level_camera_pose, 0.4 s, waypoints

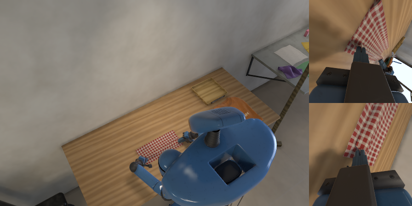R 153 1904 1171, -69 72 9, -70 -70 14, 2. L -129 1904 997, 32 71 62, 28 -70 66, 2. Base. Camera 2741, -2 77 64, 100 3 0
R538976543431572509430430514002 L468976499532571562528430566002 B500500500

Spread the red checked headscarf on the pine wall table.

R536970546430571508432430522004 L465970503538571560528430565005
